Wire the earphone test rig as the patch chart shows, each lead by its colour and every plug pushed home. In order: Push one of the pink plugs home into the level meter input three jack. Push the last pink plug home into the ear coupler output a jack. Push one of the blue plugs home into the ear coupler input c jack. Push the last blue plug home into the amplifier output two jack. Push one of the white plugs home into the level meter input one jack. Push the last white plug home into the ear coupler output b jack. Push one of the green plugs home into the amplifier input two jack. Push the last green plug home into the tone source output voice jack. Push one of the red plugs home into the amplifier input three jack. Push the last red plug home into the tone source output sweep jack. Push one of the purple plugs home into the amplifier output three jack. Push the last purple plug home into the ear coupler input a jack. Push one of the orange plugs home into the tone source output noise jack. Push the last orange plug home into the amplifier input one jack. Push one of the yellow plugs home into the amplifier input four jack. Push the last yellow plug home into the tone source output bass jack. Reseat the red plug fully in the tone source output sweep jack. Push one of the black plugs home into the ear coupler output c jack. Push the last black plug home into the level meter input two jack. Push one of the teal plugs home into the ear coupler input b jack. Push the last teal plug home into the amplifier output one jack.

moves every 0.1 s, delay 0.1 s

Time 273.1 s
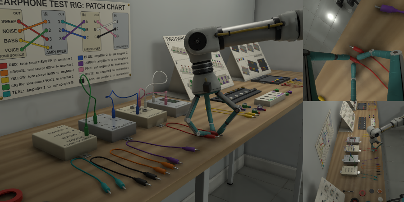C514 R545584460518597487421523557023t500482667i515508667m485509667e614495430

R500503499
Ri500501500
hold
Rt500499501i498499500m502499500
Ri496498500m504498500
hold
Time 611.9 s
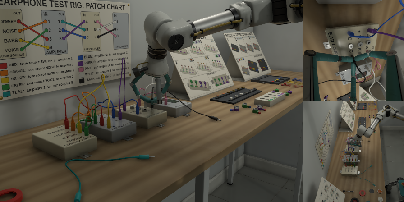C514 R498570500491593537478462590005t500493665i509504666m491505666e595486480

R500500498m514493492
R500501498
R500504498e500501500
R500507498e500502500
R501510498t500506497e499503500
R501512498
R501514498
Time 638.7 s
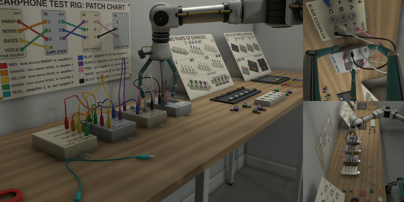C514 R506565519499599510486490599107t500442699i553530700m446531701e595489480

Ri497501499m501500498
R501496500i498502499m501500499
Rm501500499
Rm501499500
Ri500503500
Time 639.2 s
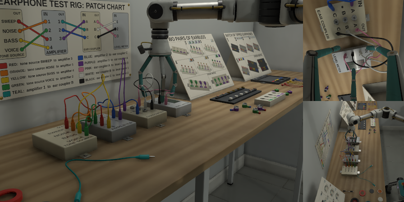C514 R506563519499600500486500599100t500444699i548527699m451529699e590489479

hold
R500497499
R500495499m500499500
R500493499i501503500
R501491499
R501491499e496495499
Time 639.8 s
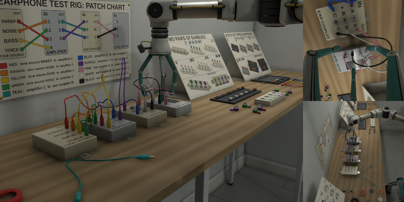C514 R506563519499600500486500599099t500444699i547528699m451528699e590489479

R501491499i502503500
R500491499
R500490499m500500501
R500490499
R501491499
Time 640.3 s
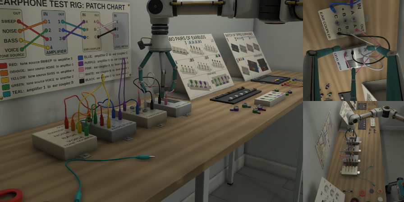C514 R506560519499600500486500599099t500444699i548528700m452528699e590487478

R500491499
R500491499
R500490499m499500499
R500490498
R501490498
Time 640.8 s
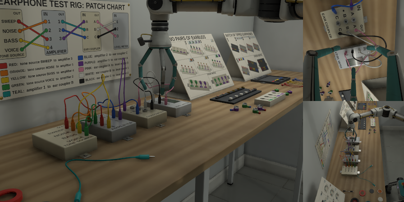C514 R506557519499600500486500599099t500444699i548528700m452527700e590485478

R501490498
R501491499
R500491499m498502500
R500491499
R500490499m497503500
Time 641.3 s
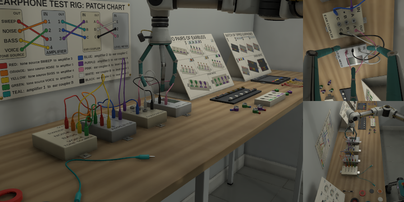C514 R506554519499600500486500599098t500444699i549529699m453526699e590484478

R501490499
R501499498i501501500m496504500
Rm495505500
R501503499i501500500m494505500
Ri500499500
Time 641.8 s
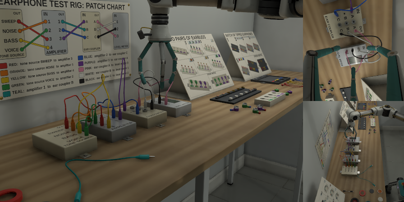C514 R505552519499600500486500599099t500444699i549529699m453527699e590484478

Rm495504500
hold
Rt500502500i499499500m499502500
R501496499t500508500i494496500m506497500
R501494499t500512500i490494500m510494500
R501489498t500512497i490494500m510494497
